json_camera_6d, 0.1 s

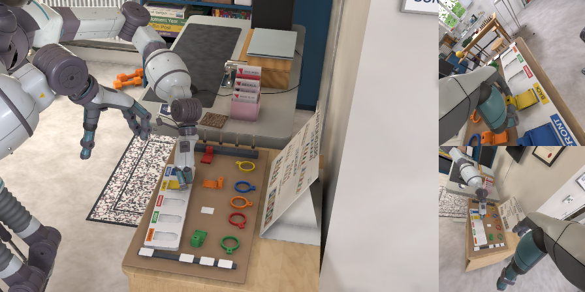R -240 -11 1287, -4 83 55, 75 -35 57, 119, tips 21 -14 152, 30 130 154, 6 130 155. L -112 126 1953, 9 80 60, 0 -60 80, 9, tips 24 -37 133, 27 -76 135, 9 -56 78. Camera 1230, 3 -83 -55
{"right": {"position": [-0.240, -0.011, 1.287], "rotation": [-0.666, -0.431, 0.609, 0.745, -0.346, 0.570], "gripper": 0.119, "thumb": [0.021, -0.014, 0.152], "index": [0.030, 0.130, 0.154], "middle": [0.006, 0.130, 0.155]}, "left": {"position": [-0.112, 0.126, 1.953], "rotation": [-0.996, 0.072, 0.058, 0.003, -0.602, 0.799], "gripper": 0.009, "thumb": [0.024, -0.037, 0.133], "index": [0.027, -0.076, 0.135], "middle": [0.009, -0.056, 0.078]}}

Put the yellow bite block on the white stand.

{"right": {"position": [-0.239, -0.012, 1.287], "rotation": [-0.666, -0.431, 0.609, 0.745, -0.346, 0.570], "gripper": 0.119, "thumb": [0.021, -0.014, 0.152], "index": [0.030, 0.130, 0.154], "middle": [0.006, 0.130, 0.155]}, "left": {"position": [-0.113, 0.130, 1.955], "rotation": [-0.996, 0.074, 0.053, -0.002, -0.596, 0.803], "gripper": 0.000, "thumb": [0.025, -0.042, 0.131], "index": [0.028, -0.071, 0.133], "middle": [0.009, -0.056, 0.078]}}
